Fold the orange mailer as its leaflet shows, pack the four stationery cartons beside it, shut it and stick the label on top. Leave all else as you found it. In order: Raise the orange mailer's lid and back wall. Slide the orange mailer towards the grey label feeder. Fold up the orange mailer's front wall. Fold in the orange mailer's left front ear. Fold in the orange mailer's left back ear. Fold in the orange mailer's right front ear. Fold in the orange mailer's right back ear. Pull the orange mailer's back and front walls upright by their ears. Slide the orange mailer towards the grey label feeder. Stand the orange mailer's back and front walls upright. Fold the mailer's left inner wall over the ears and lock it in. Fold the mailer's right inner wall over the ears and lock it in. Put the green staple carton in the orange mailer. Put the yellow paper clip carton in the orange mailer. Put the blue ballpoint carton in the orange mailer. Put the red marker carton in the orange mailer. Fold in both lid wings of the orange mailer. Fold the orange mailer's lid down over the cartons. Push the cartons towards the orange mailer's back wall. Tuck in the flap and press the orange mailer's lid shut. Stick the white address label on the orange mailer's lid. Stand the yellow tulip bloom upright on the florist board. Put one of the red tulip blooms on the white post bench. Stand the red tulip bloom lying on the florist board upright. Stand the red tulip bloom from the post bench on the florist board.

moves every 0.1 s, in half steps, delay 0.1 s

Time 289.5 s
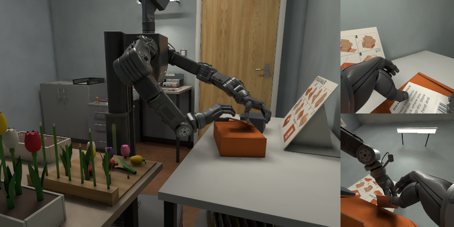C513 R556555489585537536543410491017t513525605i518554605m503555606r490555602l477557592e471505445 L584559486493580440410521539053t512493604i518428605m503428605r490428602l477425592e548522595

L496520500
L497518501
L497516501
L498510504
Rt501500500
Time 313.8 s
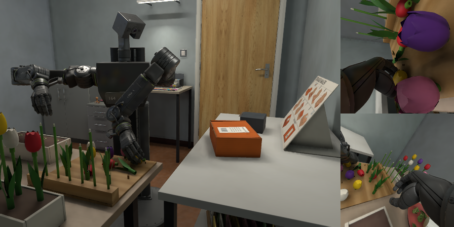C513 R381551486525595482532474409018t513524604i518554605m503555606r490555602l477557592e310522569 L468593471559581497503502600031t513482604i518438605m503439605r490443602l477441591e494503510

hold
Lt501495499i500504499m500503500r500502500l500501500
Lt501493499m500502500l500501500
hold
Li500504500
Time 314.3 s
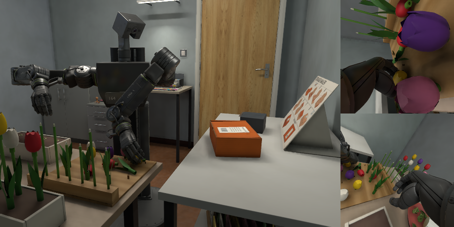C513 R381551486525595482532474409018t513524604i518554605m503555606r490555602l477557592e310522569 L468593471559581497503502600030t513483605i518440605m503440605r490445602l477443592e494503510

hold
hold
L502488501
L504476502t500496499i500503499
L505466502500500504500t500497499
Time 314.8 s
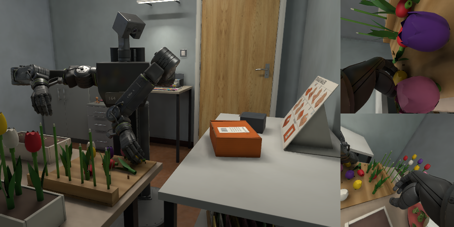C513 R381551486525595482532474409018t513524604i518554605m503555606r490555602l477557592e310522569 L468593471559581497503502600030t513482605i518440606m503440606r490446602l477444592e495503510

L508464501500500511500i500502500
L516460503500500529500t501495500i499503500
L524458504502500549500t501492499i499504499
L534458506503500571500e669498548
L540462509501500586500t500494499e706544569
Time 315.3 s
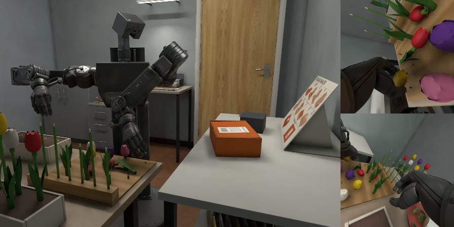C513 R381551486525595482532474409018t513524604i518554605m503555606r490555602l477557592e310522569 L470585471546589497502502600030t513482605i517440605m503440606r490446602l477444592e506497513

L544470509502500590500t500496499i500503500e702568587
L545478507500500590500e669574597
L539490506501500586500e636566599
L534500506500500583500e602564591
L532510507503500582500e581568584
